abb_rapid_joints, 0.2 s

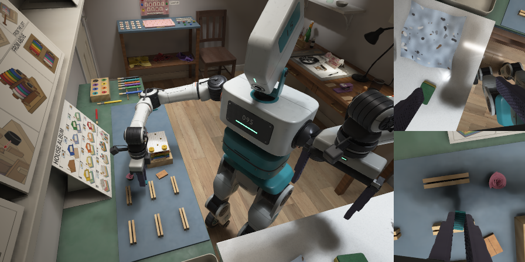R joints 71 45 -69 98 -102 98 92, 483 -235 72, 1 1 -100, -68 -74 -1, 17. L joints 12 135 21 106 -36 103 -153, 287 334 403, 0 0 -100, 0 -100 0, 128. Torso joints 381. Base. Camera 767 374 912, -53 -54 -65, -73 68 3
T_ROB_R: MoveAbsJ [71.4,45.2,-69.2,97.6,-102.2,98.2,91.6], vmax, fine, tool0;
T_ROB_R: g_MoveTo 17.2;
T_ROB_L: MoveAbsJ [11.7,135.3,20.7,106.3,-35.9,102.5,-153.0], vmax, fine, tool0;
T_ROB_L: g_MoveTo 128.0;
Set_torso [381.2];
Set_base [0.0,0.0,0.0];

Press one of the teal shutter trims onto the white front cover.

T_ROB_R: MoveAbsJ [72.3,52.3,-66.7,105.9,-97.8,101.3,90.0], vmax, fine, tool0;
T_ROB_R: g_MoveTo 0.3;
